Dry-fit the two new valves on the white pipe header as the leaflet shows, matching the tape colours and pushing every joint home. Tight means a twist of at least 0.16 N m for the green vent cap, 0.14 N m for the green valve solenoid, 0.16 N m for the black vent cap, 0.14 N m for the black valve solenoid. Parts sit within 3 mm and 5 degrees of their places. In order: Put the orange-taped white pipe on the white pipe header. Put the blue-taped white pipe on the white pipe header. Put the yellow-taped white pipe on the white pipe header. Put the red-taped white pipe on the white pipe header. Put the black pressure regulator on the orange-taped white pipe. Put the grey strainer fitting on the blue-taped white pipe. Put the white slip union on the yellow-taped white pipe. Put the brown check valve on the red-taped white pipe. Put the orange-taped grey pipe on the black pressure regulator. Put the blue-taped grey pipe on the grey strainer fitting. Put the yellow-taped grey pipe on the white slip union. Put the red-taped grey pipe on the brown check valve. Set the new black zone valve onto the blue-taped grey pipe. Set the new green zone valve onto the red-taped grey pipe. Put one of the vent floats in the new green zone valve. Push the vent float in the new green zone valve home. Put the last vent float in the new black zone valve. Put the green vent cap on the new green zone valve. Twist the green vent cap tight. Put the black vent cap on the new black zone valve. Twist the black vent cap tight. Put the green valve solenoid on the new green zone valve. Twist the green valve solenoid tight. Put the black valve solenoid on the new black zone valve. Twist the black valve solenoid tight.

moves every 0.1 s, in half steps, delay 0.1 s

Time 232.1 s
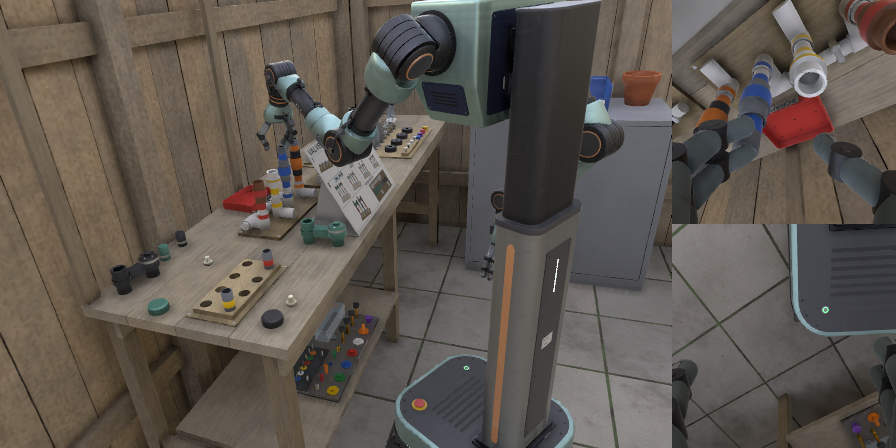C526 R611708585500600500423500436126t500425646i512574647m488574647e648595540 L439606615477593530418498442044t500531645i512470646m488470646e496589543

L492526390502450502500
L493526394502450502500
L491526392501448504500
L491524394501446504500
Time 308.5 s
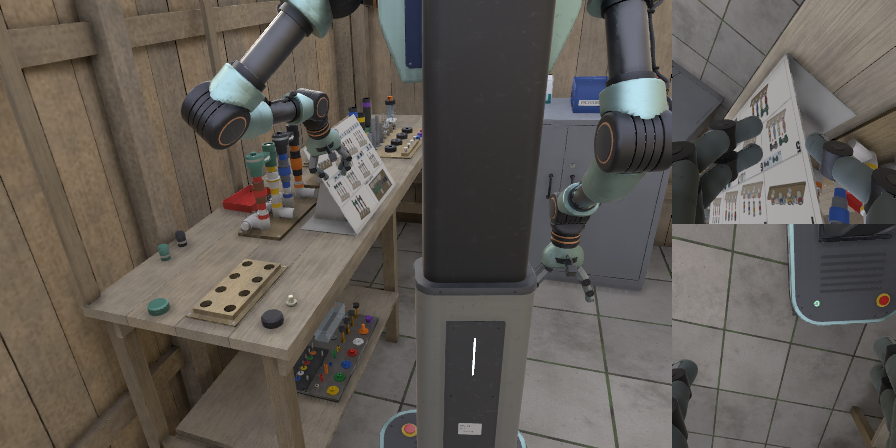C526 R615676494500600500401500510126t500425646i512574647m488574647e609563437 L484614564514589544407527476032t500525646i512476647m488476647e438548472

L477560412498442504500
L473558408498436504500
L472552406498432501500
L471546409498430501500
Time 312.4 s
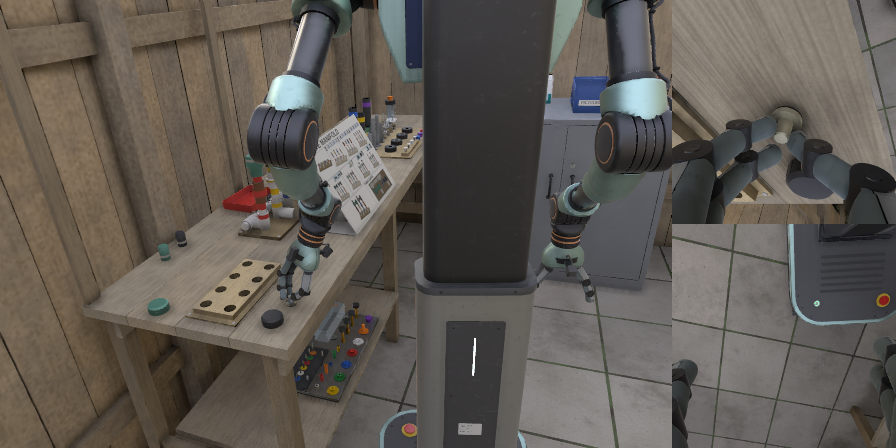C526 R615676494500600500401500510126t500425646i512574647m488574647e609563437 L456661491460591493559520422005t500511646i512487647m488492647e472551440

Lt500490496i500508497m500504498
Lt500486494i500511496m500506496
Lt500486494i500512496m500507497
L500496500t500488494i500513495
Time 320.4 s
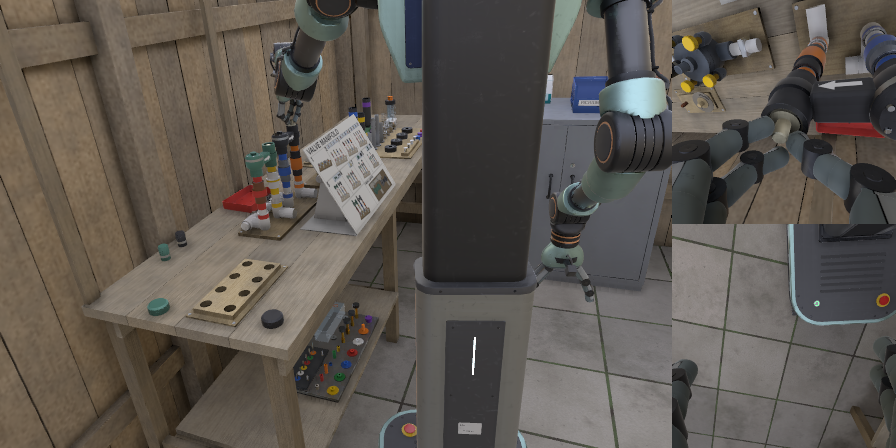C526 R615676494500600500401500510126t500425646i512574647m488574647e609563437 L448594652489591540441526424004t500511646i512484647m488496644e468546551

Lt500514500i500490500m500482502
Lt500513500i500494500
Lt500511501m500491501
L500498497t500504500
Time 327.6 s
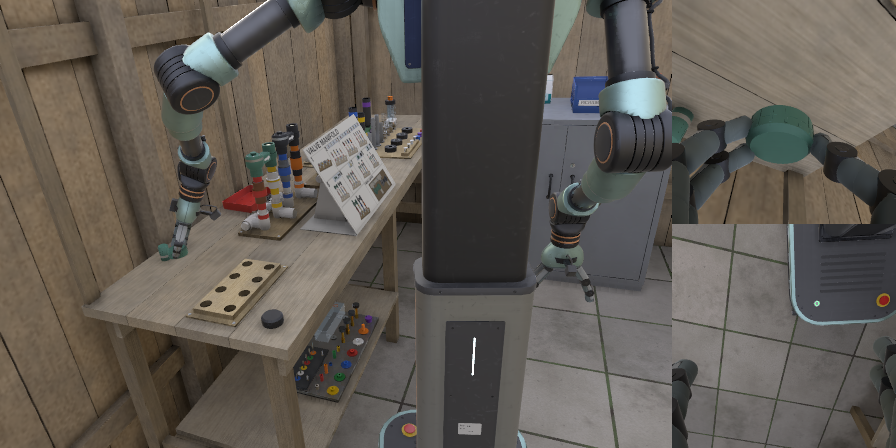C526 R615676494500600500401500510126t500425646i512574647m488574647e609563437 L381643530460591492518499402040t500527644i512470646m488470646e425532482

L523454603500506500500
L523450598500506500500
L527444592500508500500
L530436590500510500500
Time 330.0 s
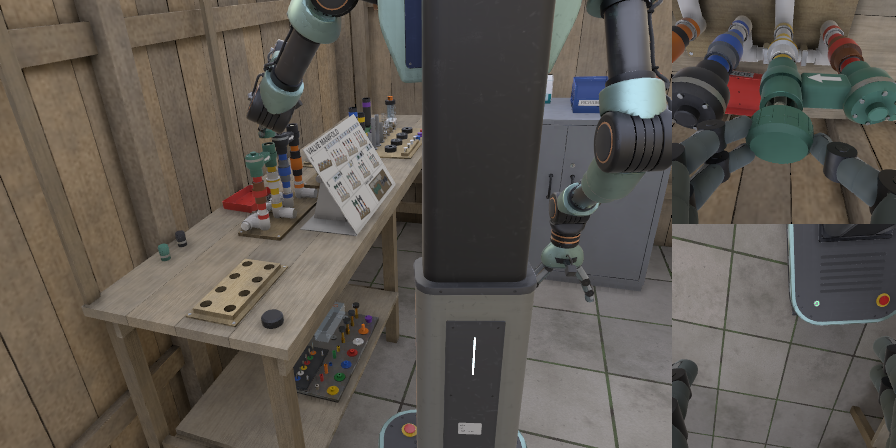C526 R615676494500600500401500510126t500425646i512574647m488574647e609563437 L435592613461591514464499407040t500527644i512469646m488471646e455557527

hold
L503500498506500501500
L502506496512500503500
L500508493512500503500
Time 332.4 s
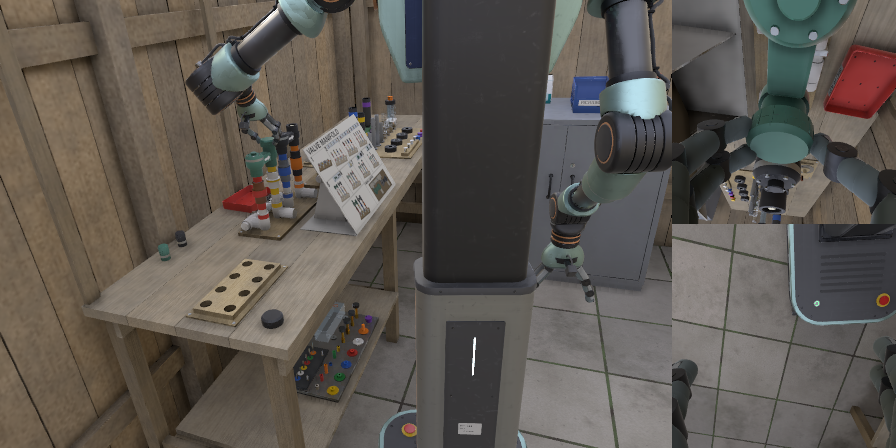C526 R615676494500600500401500510126t500425646i512574647m488574647e609563437 L433599613522589540408505538039t500527644i512470646m488472646e430540510

L501504502500548500500
L501504502500534500500
L502504499500530500500
L503504500498530501500
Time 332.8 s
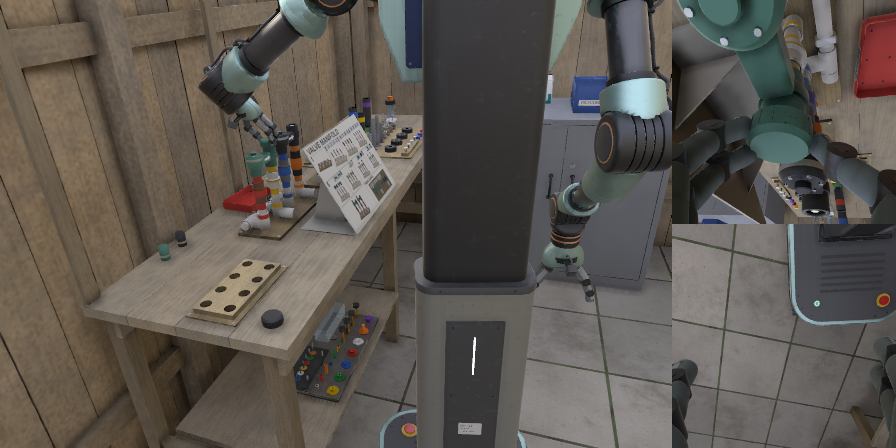C526 R615676494500600500401500510126t500425646i512574647m488574647e609563437 L433599614534589531425505566039t500527644i512470646m488472646e434542519

L503504500498530501500
L503504500500530500500
L503504500500528500500
L502504499500520500500
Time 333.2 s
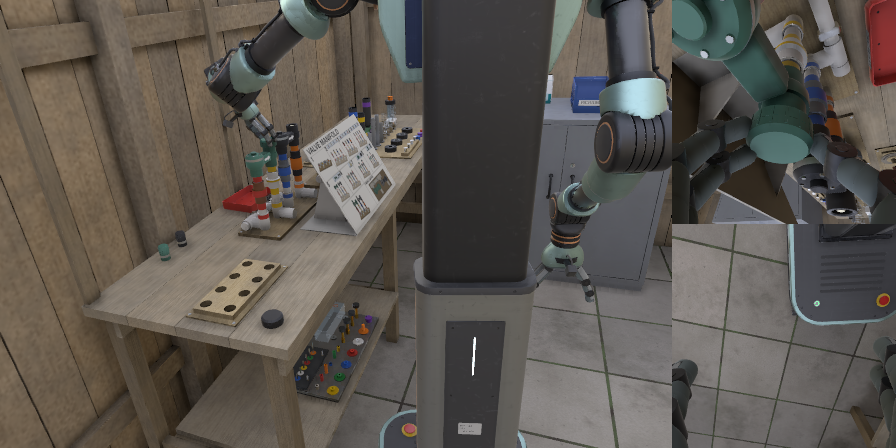C526 R615676494500600500401500510126t500425646i512574647m488574647e609563437 L433599614539589523441505580039t500527644i512470646m488472646e438542525

hold
L503504498
hold
Lt500473490i500524493m500523493
Lt500489497i500509498m500509498
L503502498t500501500i500499500m500499500
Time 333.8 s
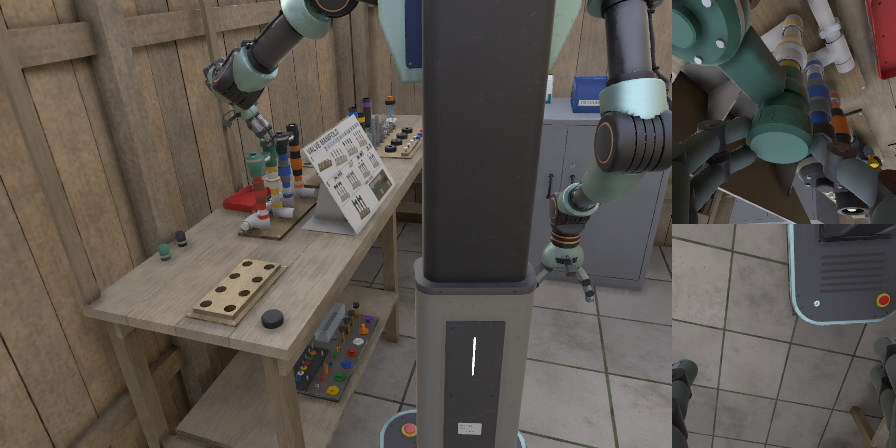C526 R615676494500600500401500510126t500425646i512574647m488574647e609563437 L433599614541589521446505584041t500528645i512469646m488471646e439542528

L503500498t500502500i500498500m500498500
L503498498500498503500t500503500i500497500m500497500
L503498498493480510500t500503500i500496500m500496500
L506498498486460521500t500506500i500495500m500495500
L509498496481438522500t500506501i500497501m500495501
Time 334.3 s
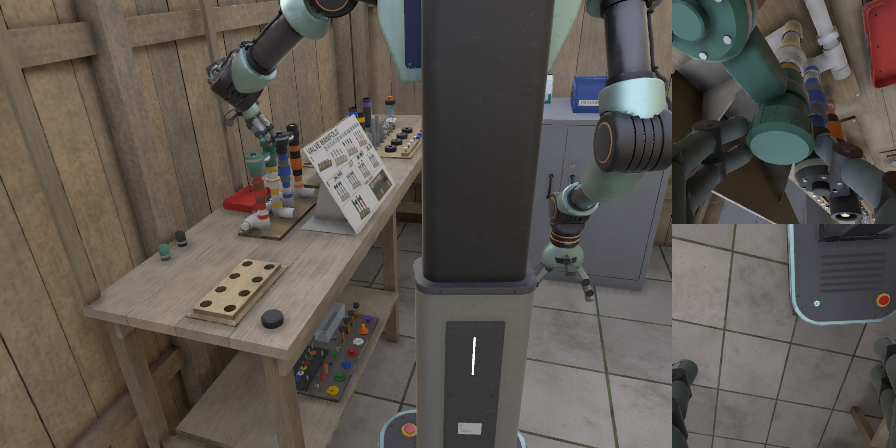C526 R615676494500600500401500510126t500425646i512574647m488574647e609563437 L433599614534592521438505578048t500531645i512466646m488467646e438543527

L509498496479420518500i500500501
L508498497476408515500m500499501
L507498500472400513500i500501500
L506498501469394508500
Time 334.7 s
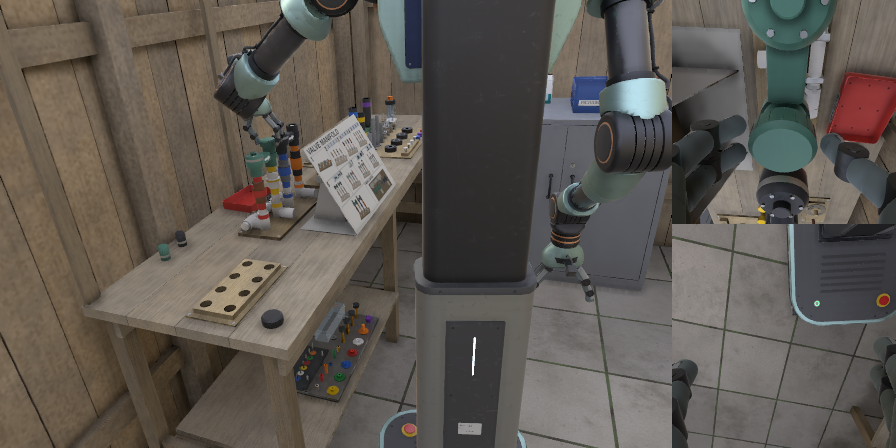C526 R615676494500600500401500510126t500425646i512574647m488574647e609563437 L434599613509598518405503530055t500536645i512464647m488464647e440546524

L504500502468392501500
L504500502476394498500
L504498499486392498500
L502498496496394498500
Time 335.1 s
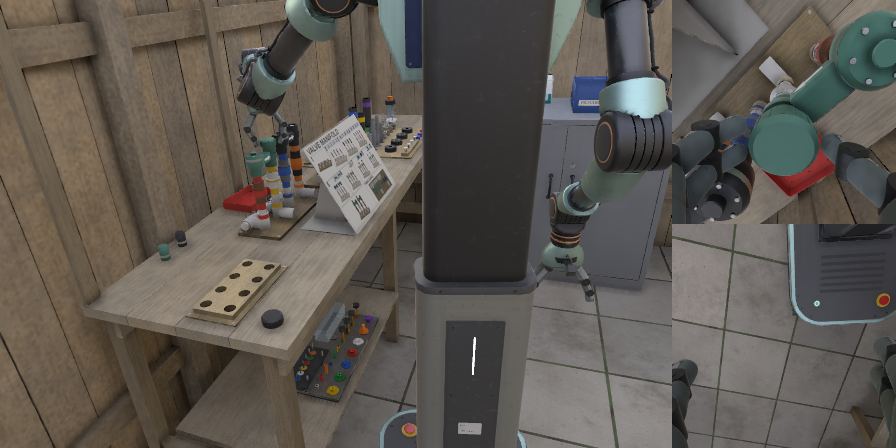C526 R615676494500600500401500510126t500425646i512574647m488574647e609563437 L434600614500600501412501453055t500537646i512464647m488464647e449548535

L501496494500394500500
L501496494500392500500
L503498498500392500500
L504498499501394502500
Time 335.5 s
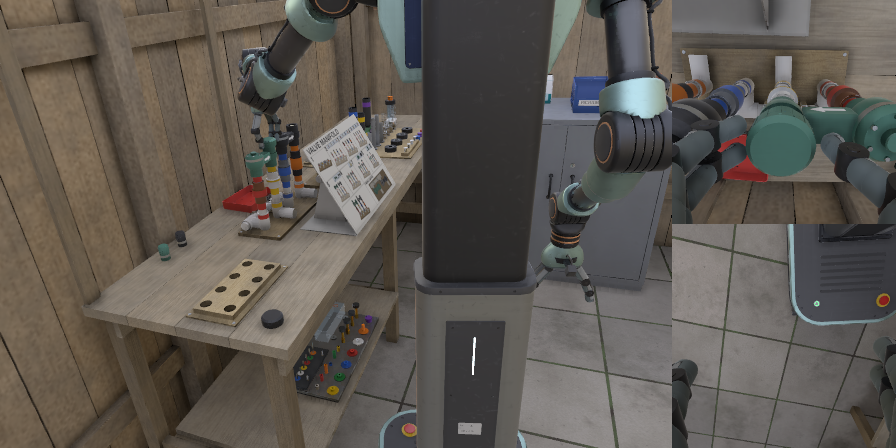C526 R615676494500600500401500510126t500425646i512574647m488574647e609563437 L434600613500600500470500405055t500537646i512464647m488464647e450548536

L504498499501392502500
L503498498500394500500
L502496499500394500500
L502496499500392500500
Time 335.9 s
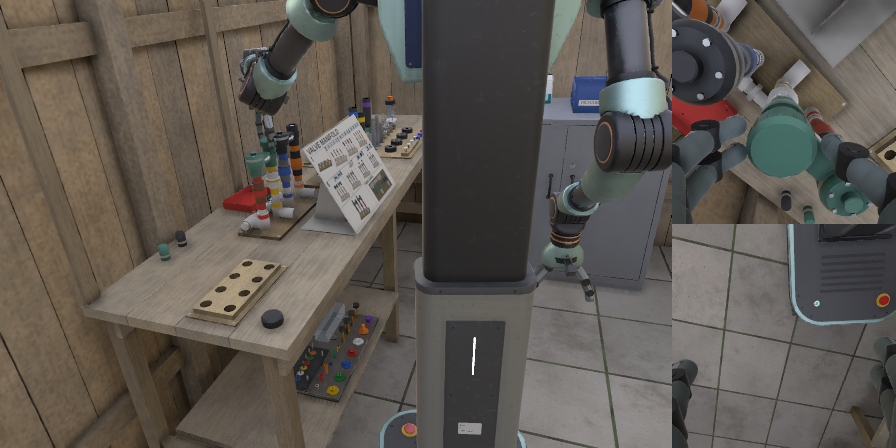C526 R615676494500600500401500510126t500425646i512574647m488574647e609563437 L435600613500600500545500411055t500537646i512464647m488464647e450548535

L503496498500394500500
L503498498500396500500
L502498499500392500500
L502498499500392500500
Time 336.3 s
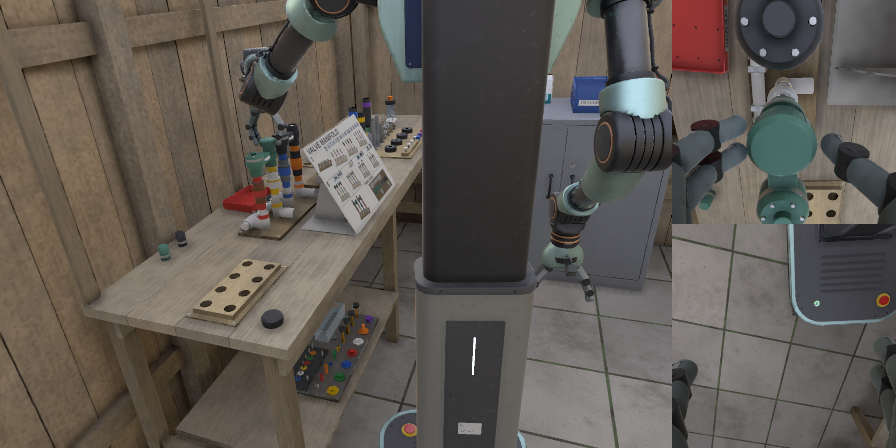C526 R615676494500600500401500510126t500425646i512574647m488574647e609563437 L435600614500600500595500468055t500537646i512464647m488464647e451548536

L502496499501394502500
L503498498501394502500
L502498496500396500500
L500498497500394500500
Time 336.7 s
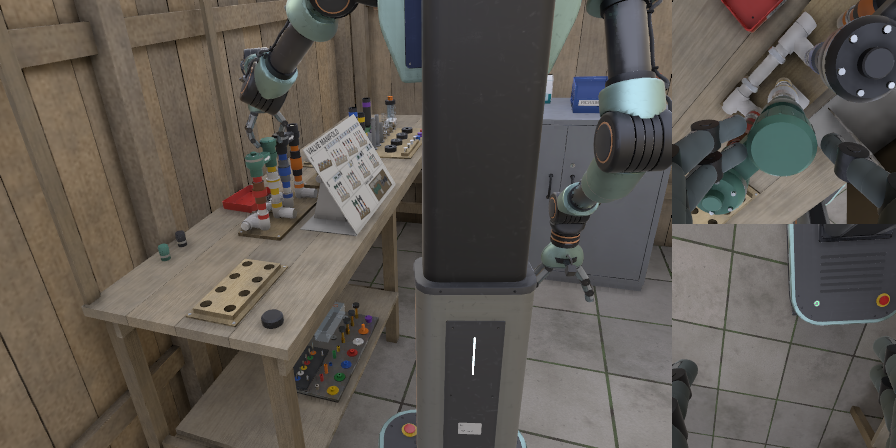C526 R615676494500600500401500510126t500425646i512574647m488574647e609563437 L435600614499600500590501544055t500537646i512464647m488464647e451548536

L500496497500394500500
L502496499500392500500
L502496499500392500500
L502498499500418500500
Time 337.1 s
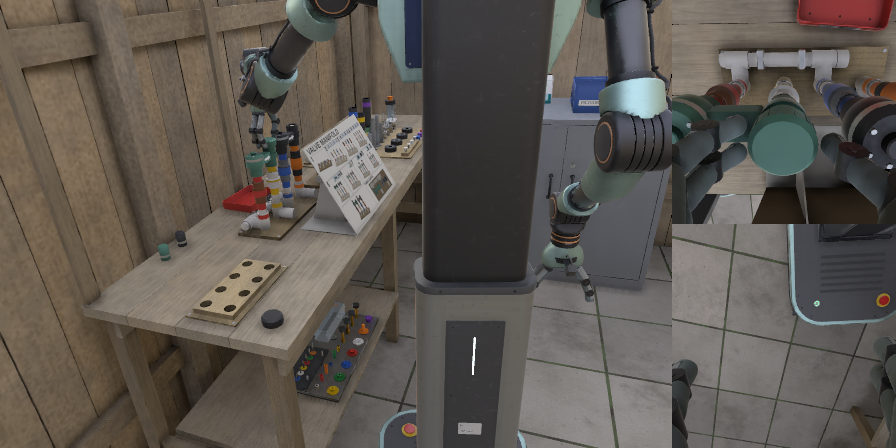C526 R615676494500600500401500510126t500425646i512574647m488574647e609563437 L435600614500600499534501594055t500537646i512464647m488464647e451548537

L500498497500456500500
hold
hold
hold
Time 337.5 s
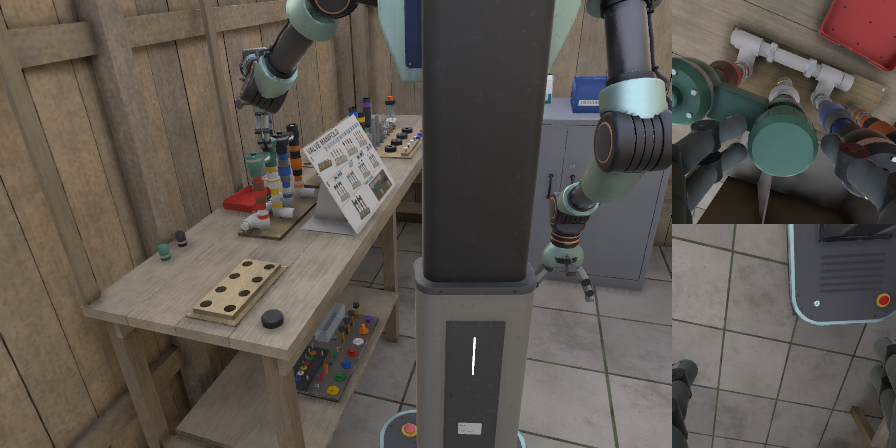C526 R615676494500600500401500510126t500425646i512574647m488574647e609563437 L434600614500600499505501600055t500537646i512464647m488464647e451548537

L503496498501502502500t500495500i500505500m500505500
L503496498501504502500
L503498498500506500500t500495500i500505500m500505500
L502498499500512500500t500495500i500505500m500505500
L502498499500530500500t500495500i500505500m500505500
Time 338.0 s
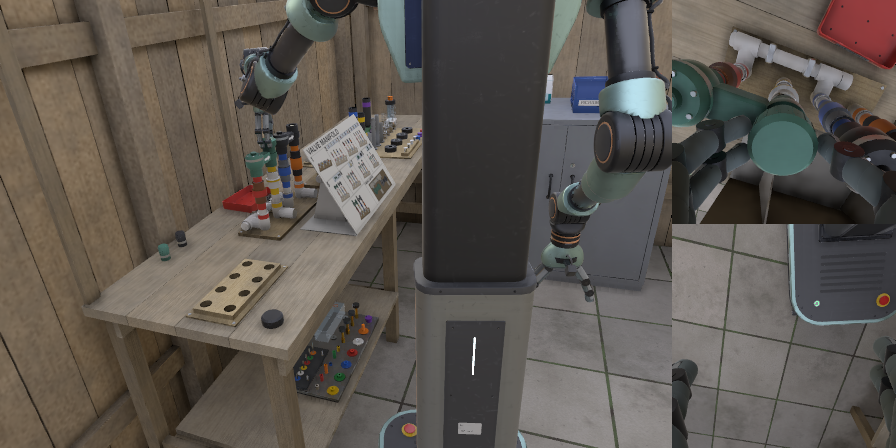C526 R615676494500600500401500510126t500425646i512574647m488574647e609563437 L435600614500600500508500600047t500532646i512468647m488468647e451548537

L503498498500552500500t500500499i500501500m500506500
L503500498500582500500t500487496i500511497m500510497
L503502498500604500500t500473490i500521494m500520494
L503504498500614500500t500462483i500529489m500528489
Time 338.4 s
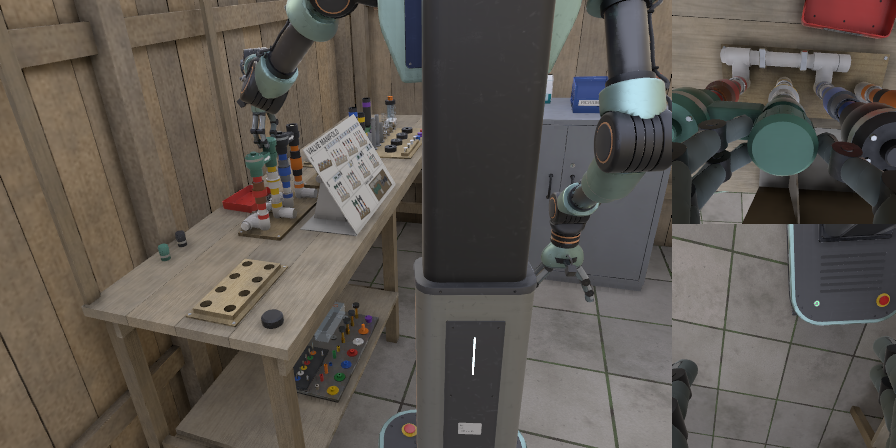C526 R615676494500600500401500510126t500425646i512574647m488574647e609563437 L435600614500600499544501590043t500531645i512470647m488471647e451548537

L502504496500618500500t500464484i500528490
L502504496500618500500t500464484i500529490m500528490
L502502496500620500500
L502502496502618499500t500465484
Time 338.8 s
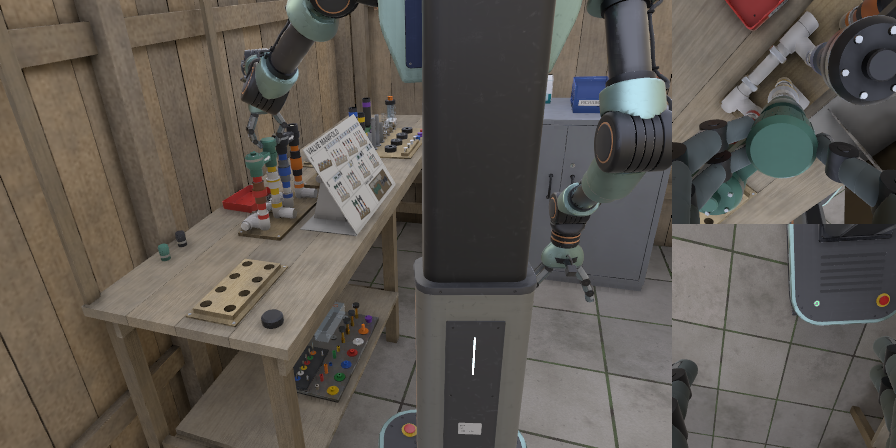C526 R615676494500600500401500510126t500425646i512574647m488574647e609563437 L435601614499600500596501527040t500528644i512471646m488472646e451548536

L502502496500616497500
L502502496499618498500
L502502496500618500500
L502502496500620500500
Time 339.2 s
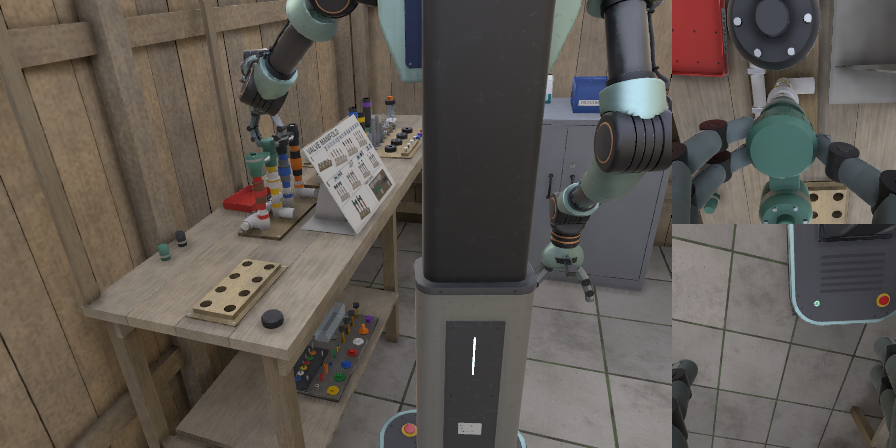C526 R615676494500600500401500510126t500425646i512574647m488574647e609563437 L435601613499600500584501446040t500528644i512471646m488472646e451549536

L500502497499616498500
L500502497499618498500
L500502497500618500500
L500502497500620500500
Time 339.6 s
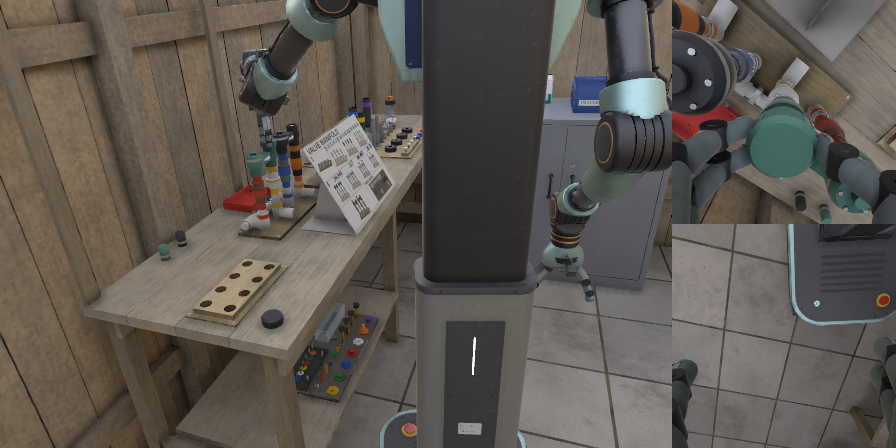C526 R615676494500600500401500510126t500425646i512574647m488574647e609563437 L434601613500600501514501401040t500528644i512471646m488472646e450549535

L500502497498618501500
L502502499498616501500
L502502499498618501500
L502502499497618500500
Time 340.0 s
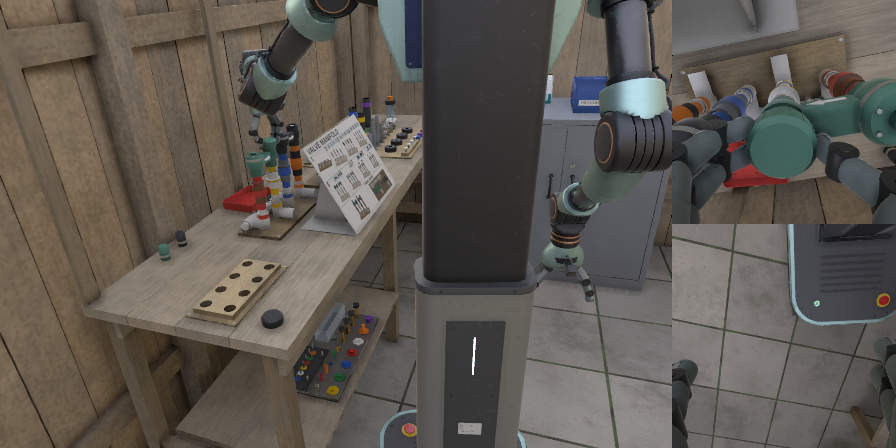C526 R615676494500600500401500510126t500425646i512574647m488574647e609563437 L434601613500600501434501425040t500528644i512471646m488472646e450548535

L502502499497620500500
L502502499500618500500
L502502499500620500500
L502502499500618500500
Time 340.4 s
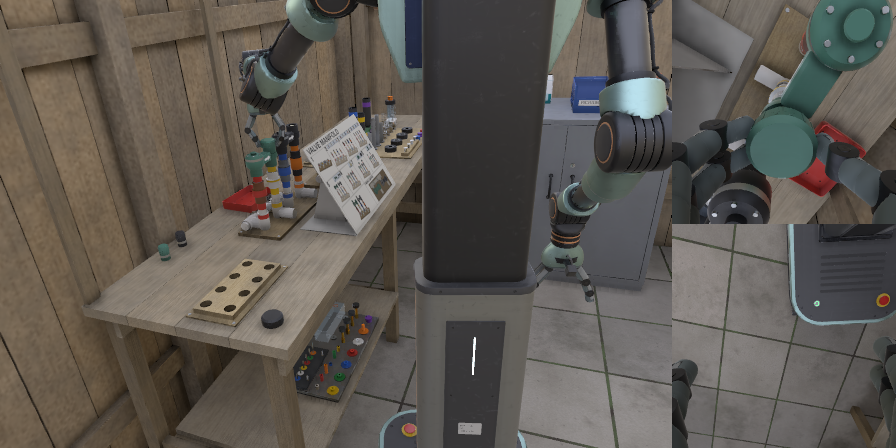C526 R615676494500600500401500510126t500425646i512574647m488574647e609563437 L434601614501600500400501501040t500528644i512471646m488472646e451548536

L502502499500618500500
L503502498501618502500
L503502498501610502500
L500502497500572500500
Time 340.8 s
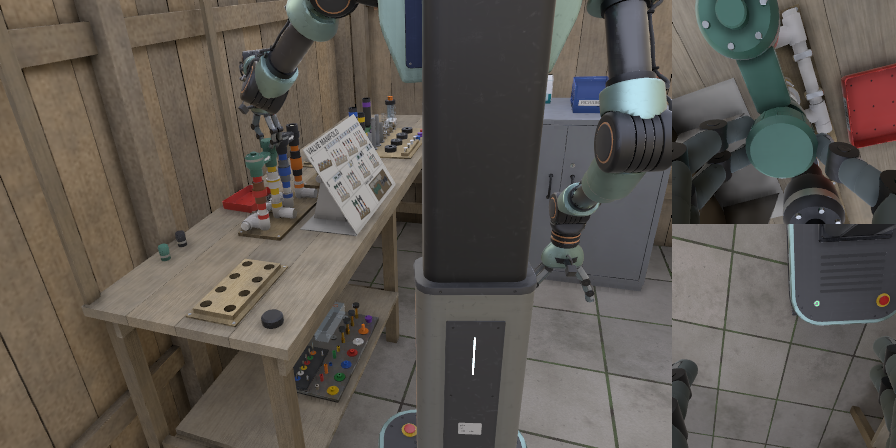C526 R615676494500600500401500510126t500425646i512574647m488574647e609563437 L434601614501600500435501576040t500528644i512471646m488472646e451548537

L500502497
hold
hold
L500498497500500500500
hold
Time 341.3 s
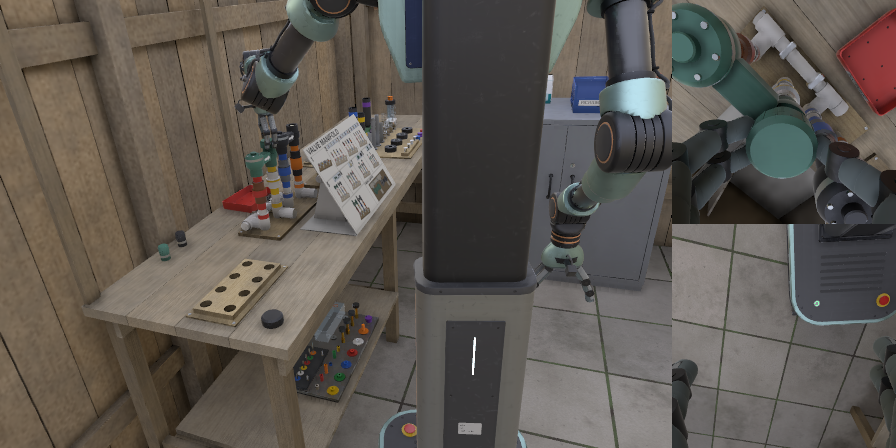C526 R615676494500600500401500510126t500425646i512574647m488574647e609563437 L434601614501600499462501593040t500528644i512471646m488472646e451548537

hold
hold
L500498497500500500500
hold
hold
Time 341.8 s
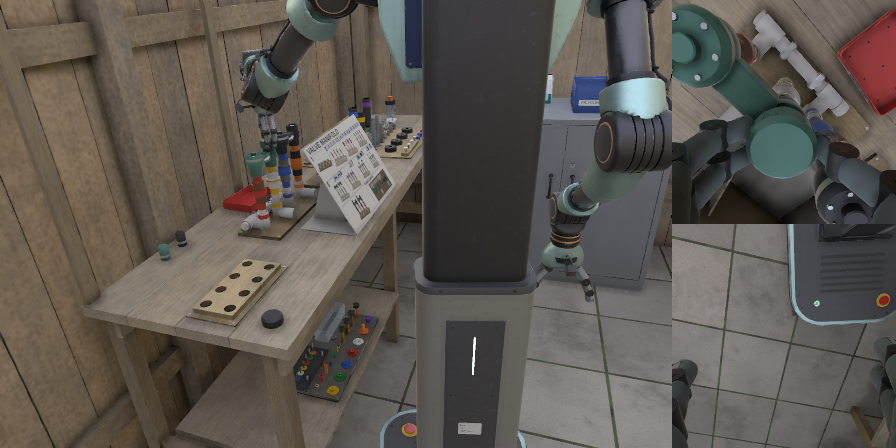C526 R615676494500600500401500510126t500425646i512574647m488574647e609563437 L434601614501600499463502593040t500528644i512471646m488472646e451548537

hold
Lt500474491i500521495m500521494
L503500498t500492498i500506499m500506499
L503500498501498502500t500501500i500499500m500499500
Lt500502500i500498500m500498500
L502502499t500503500i500497500m500497500
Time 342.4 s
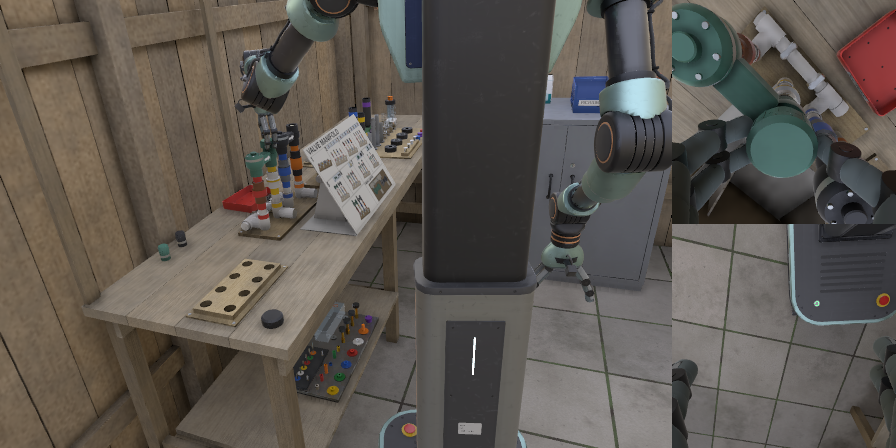C526 R615676494500600500401500510126t500425646i512574647m488574647e609563437 L434601614500600499462501592044t500530645i512469646m488471647e451548537

Lt500504500i500496500m500495500
Lt500505500i500495500m500495500
Li500497500
Lt500503501
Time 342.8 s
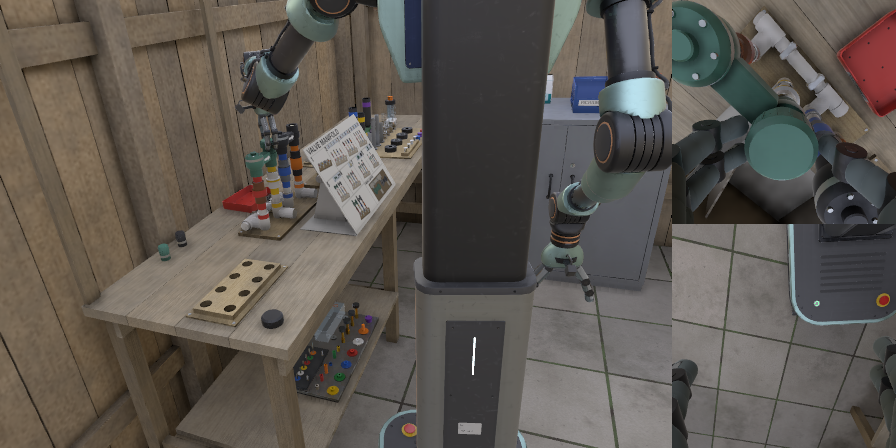C526 R615676494500600500401500510126t500425646i512574647m488574647e609563437 L434602614500600499462501592052t500535645i512465646m488466646e452548537

Lt500501501
hold
L500496497
L500494497502496499500
L502494496500474500500
L502496496500448500500
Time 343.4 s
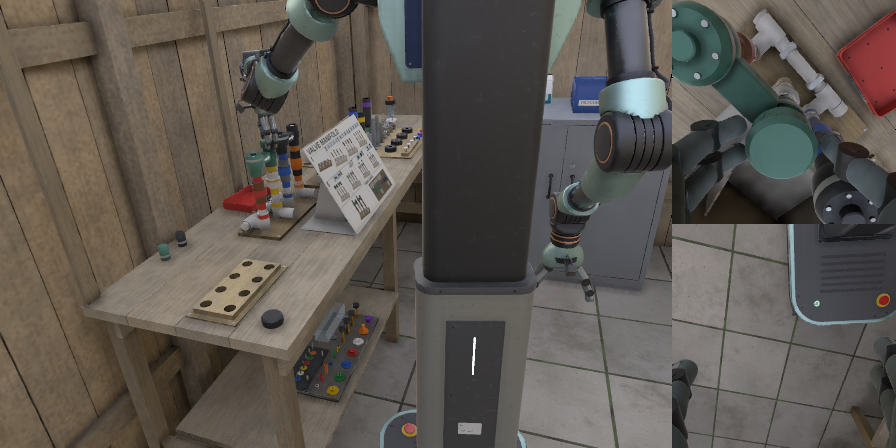C526 R615676494500600500401500510126t500425646i512574647m488574647e609563437 L434601614501600499459501591055t500536646i512465646m488465646e451548537

L503496498500418500500
L500494497501396502500
L502494496501384502500
L502496496500380500500
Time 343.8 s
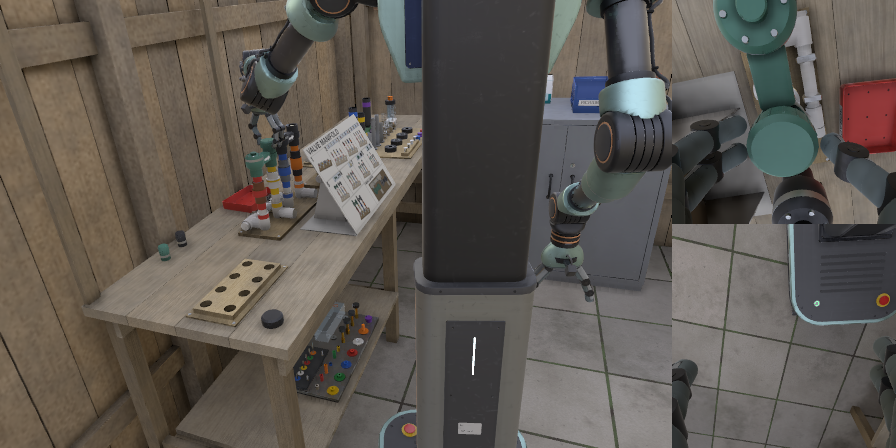C526 R615676494500600500401500510126t500425646i512574647m488574647e609563437 L434601614500600500413500549055t500536646i512465646m488465646e451548537

L502496496500382500500
L502496496500382500500
L502496496500380500500
L502496496500382500500
